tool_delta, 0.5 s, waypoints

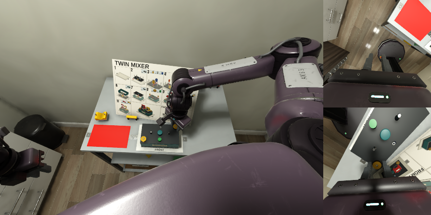R 69 609 287, 1 100 0, -65 1 76, 30. L -391 495 71, 0 100 0, 91 0 41, 24. Base. Head -24 57. Camera 686, 0 84 54, 100 0 0

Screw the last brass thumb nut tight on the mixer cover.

R500500500500500383500 L500500500500500500500 B500500500
